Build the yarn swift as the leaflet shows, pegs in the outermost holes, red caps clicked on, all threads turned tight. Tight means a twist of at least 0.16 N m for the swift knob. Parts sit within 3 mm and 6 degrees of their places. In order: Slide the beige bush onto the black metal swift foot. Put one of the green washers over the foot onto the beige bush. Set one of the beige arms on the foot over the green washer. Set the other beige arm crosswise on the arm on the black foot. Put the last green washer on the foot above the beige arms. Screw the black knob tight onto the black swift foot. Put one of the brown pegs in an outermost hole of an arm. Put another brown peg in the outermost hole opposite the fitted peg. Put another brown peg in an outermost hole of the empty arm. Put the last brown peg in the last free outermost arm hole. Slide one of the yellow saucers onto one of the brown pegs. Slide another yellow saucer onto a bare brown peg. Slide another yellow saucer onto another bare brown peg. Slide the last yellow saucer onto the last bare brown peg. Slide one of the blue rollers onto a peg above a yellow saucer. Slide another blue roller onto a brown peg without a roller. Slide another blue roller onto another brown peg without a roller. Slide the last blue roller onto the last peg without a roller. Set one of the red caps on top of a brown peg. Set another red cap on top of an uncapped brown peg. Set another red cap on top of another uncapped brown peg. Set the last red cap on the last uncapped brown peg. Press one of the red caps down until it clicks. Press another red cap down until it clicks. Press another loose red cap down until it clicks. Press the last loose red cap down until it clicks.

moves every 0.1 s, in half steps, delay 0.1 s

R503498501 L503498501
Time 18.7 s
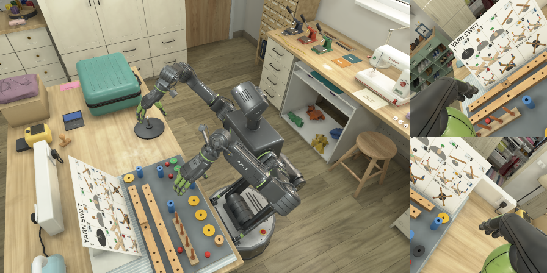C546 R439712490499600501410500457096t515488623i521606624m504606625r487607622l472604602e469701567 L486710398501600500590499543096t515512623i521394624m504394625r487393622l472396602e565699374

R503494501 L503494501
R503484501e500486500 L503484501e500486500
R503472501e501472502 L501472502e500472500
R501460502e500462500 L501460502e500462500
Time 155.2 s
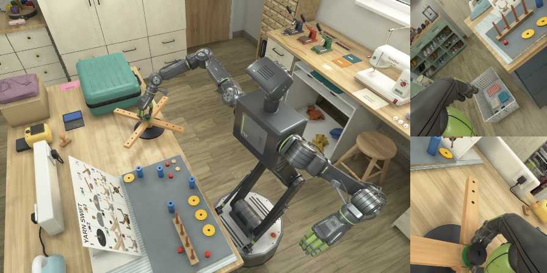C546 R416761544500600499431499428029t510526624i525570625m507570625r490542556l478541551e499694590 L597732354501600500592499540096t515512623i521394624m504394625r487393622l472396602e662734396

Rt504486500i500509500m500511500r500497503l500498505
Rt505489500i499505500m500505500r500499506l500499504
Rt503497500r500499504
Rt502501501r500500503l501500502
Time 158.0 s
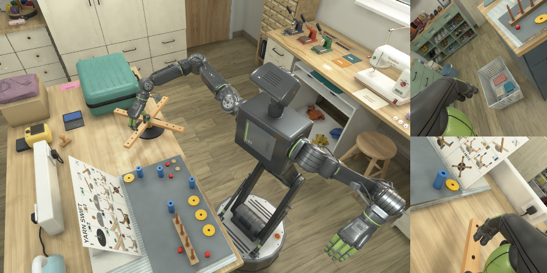C546 R413750515500600500441500420050t515514625i524579625m506579626r490540566l479539560e489692572 L617732351501600500586499552096t515512623i521394624m504394625r487393622l472396602e676734401

hold
R508498479500498500500t500506500i500494501m500493500
R520496453500494500500t500512500i500488501m500487500
R531494428500490500500t500512500i500488500m500488500
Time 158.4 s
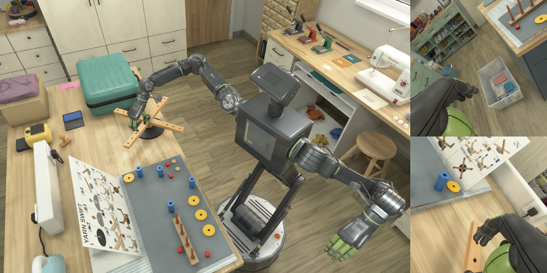C546 R414750512500600499442500419043t515517625i524576626m506575626r490540566l479539560e489692572 L617732351501600500586499552096t515512623i521394624m504394625r487393622l472396602e676734401

R538494412500488500500t500505499i500496499m500497499
R540494403500488500500t501518495i499490497m499491496r500501498l500501498
R540494401500488500500t500504499i500496499m500496499r499500500l500500499
R543494401500488500500t501516496i499490498m500491498r500500498l500500498
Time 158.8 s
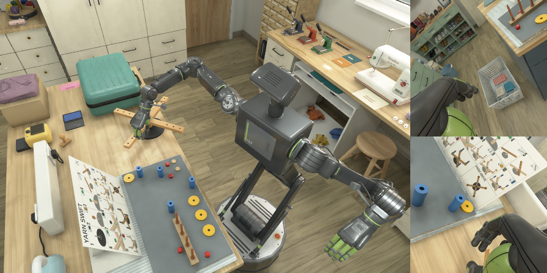C546 R423748490500600500450500413013t516535622i523562624m506562623r490540565l479539559e483697569 L617732351501600500586499552096t515512623i521394624m504394625r487393622l472396602e676734401

R543494401500486500500t500493502i500504501m500503502r500500501l500500501
R541492402499486498500i501504501
R540492401499488498500
R542494400500488500500t499496501
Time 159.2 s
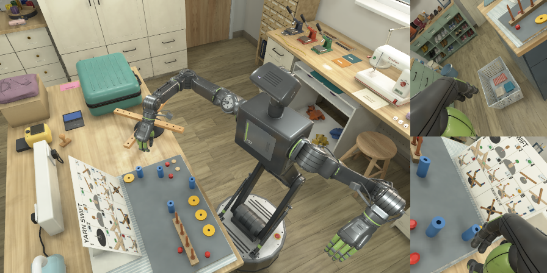C546 R433747469501600500459500409021t516529624i524565625m506565625r490540566l479539559e472714559 L617732351501600500586499552096t515512623i521394624m504394625r487393622l472396602e676734401

R543494401500488500500e451562420
R543494401500486500500
R543492401500486500500
R543494401500486500500
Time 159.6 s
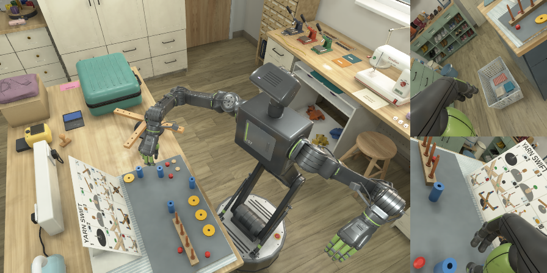C546 R441746450500600500467500405023t515528624i524565625m506565625r490540566l479539559e464723545 L617732351501600500586499552096t515512623i521394624m504394625r487393622l472396602e676734401

R543494401500488500500
R543492401497488499500
R544492403497486499500
R543494404500486500500
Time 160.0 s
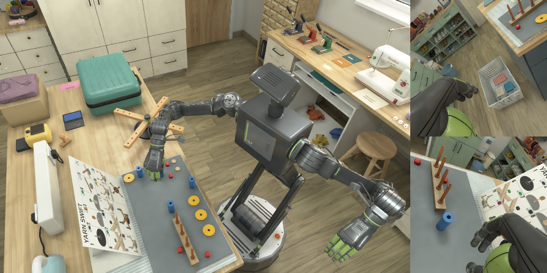C546 R451744428501600500477500403023t515528624i524565625m506565625r490540566l479539559e458730522 L617732351501600500586499552096t515512623i521394624m504394625r487393622l472396602e676734401

R543494404500488500500
R543492404498488501500
R544492406498486501500
R539494411497488499500
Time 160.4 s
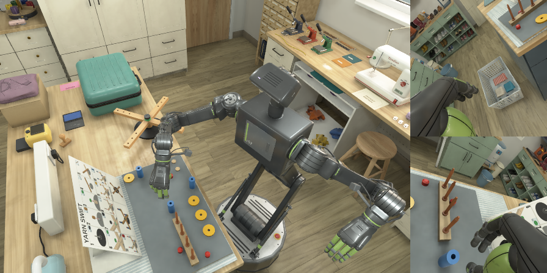C546 R462743403500600501488501401023t515528624i524565625m506565625r490540566l479539560e458730495 L617732351501600500586499552096t515512623i521394624m504394625r487393622l472396602e676734401

R536498420497490499500
R528506441500492500500
R518512464500494500500
R508510486
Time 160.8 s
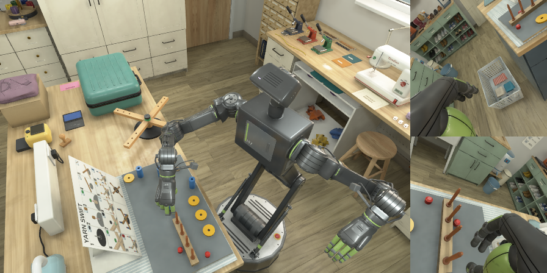C546 R468744390500600501494501400023t515528624i524565625m506565625r490540566l479539560e460729483 L617732350501600500586499552096t515512623i521394624m504394625r487393622l472396602e676734401

hold
R500498504
hold
hold
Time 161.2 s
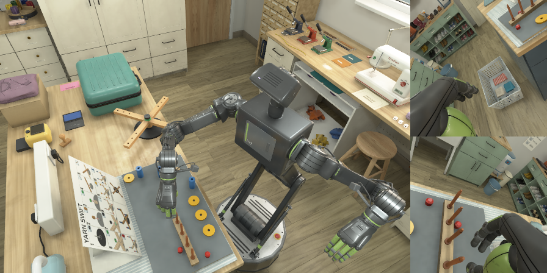C546 R468745389501600500495500400023t515528624i524565625m506565625r490540566l479539560e461730481 L617732351501600500586499552096t515512623i521394624m504394625r487393622l472396602e676734401

hold
hold
R501496506
hold
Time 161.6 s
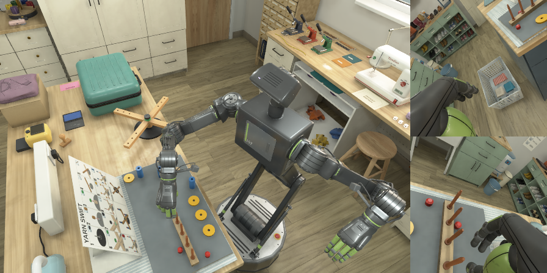C546 R468745389500600500495500400023t515528624i524565625m506565625r490540566l479539560e461730481 L617732351501600500586499552096t515512623i521394624m504394625r487393622l472396602e676734401

hold
hold
Re496492505
Re488474512
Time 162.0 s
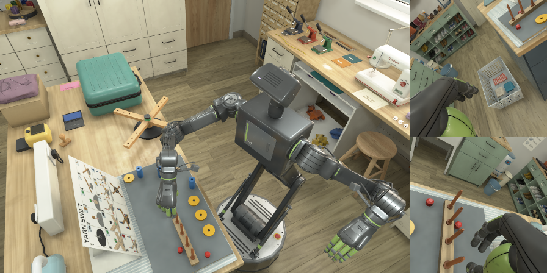C546 R469744389501600500495500400023t515528624i524565625m506565625r490540566l479539560e461729482 L617732351501600500586499552096t515512623i521394624m504394625r487393622l472396602e676734401

R499498503e483456518
R499496503498500501500e482448520
Re485450518
Re488446514
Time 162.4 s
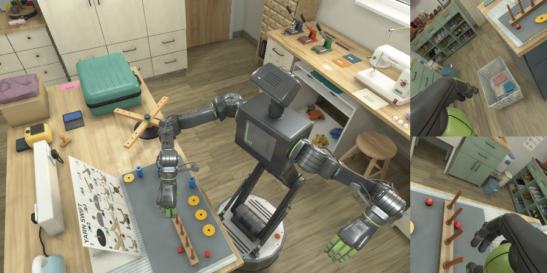C546 R469744389500600500495500400023t515528624i524565625m506565625r490540566l479539560e458722485 L617732351501600500586499552096t515512623i521394624m504394625r487393622l472396602e676734401

Re489444513
Re493444511
Re495450508
hold
